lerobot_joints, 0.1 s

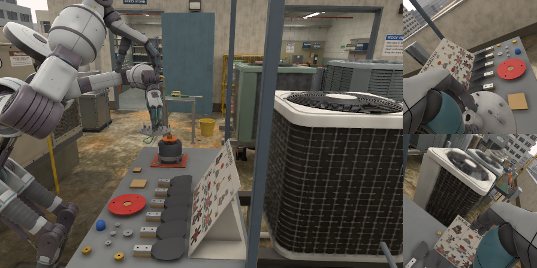R joints 130 54 -46 112 81 -114 50, 619 -273 564, 0 0 -100, 100 0 0, 119, tips 21 -14 152, 30 130 154, 6 130 155. L joints 131 45 -90 114 98 -56 0, 654 7 270, 0 0 -100, -36 93 0, 20, tips 22 -38 153, 34 -79 155, 9 -79 154. Torso joints 379. Base. Camera 752 -1294 637, 10 94 -31, 99 -10 2
{"right_j1.pos": 130.0, "right_j2.pos": 53.7, "right_j3.pos": -46.2, "right_j4.pos": 111.8, "right_j5.pos": 81.3, "right_j6.pos": -114.2, "right_j7.pos": 50.0, "right_grip.pos": 100, "right_thumb_x.pos": 21.3, "right_thumb_y.pos": -13.6, "right_thumb_z.pos": 151.9, "right_index_x.pos": 29.9, "right_index_y.pos": 129.6, "right_index_z.pos": 153.6, "right_middle_x.pos": 5.7, "right_middle_y.pos": 130.3, "right_middle_z.pos": 154.5, "left_j1.pos": 130.9, "left_j2.pos": 44.7, "left_j3.pos": -90.1, "left_j4.pos": 113.9, "left_j5.pos": 98.5, "left_j6.pos": -56.2, "left_j7.pos": 0.4, "left_grip.pos": 17, "left_thumb_x.pos": 22.0, "left_thumb_y.pos": -38.5, "left_thumb_z.pos": 152.5, "left_index_x.pos": 34.1, "left_index_y.pos": -79.0, "left_index_z.pos": 154.5, "left_middle_x.pos": 9.1, "left_middle_y.pos": -79.0, "left_middle_z.pos": 154.2, "t1.pos": 378.8, "forward.pos": 0.0, "left.pos": 0.0, "turn_left.pos": 0.0}

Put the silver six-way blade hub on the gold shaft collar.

{"right_j1.pos": 129.9, "right_j2.pos": 53.5, "right_j3.pos": -45.9, "right_j4.pos": 111.8, "right_j5.pos": 81.2, "right_j6.pos": -114.5, "right_j7.pos": 50.0, "right_grip.pos": 100, "right_thumb_x.pos": 21.2, "right_thumb_y.pos": -13.5, "right_thumb_z.pos": 151.9, "right_index_x.pos": 30.0, "right_index_y.pos": 129.5, "right_index_z.pos": 153.6, "right_middle_x.pos": 5.7, "right_middle_y.pos": 130.2, "right_middle_z.pos": 154.5, "left_j1.pos": 131.5, "left_j2.pos": 48.4, "left_j3.pos": -87.5, "left_j4.pos": 108.8, "left_j5.pos": 105.2, "left_j6.pos": -61.3, "left_j7.pos": -9.3, "left_grip.pos": 5, "left_thumb_x.pos": 23.9, "left_thumb_y.pos": -62.8, "left_thumb_z.pos": 143.8, "left_index_x.pos": 31.7, "left_index_y.pos": -65.9, "left_index_z.pos": 150.4, "left_middle_x.pos": 8.7, "left_middle_y.pos": -66.7, "left_middle_z.pos": 149.0, "t1.pos": 378.1, "forward.pos": -0.1, "left.pos": -0.1, "turn_left.pos": 0.0}
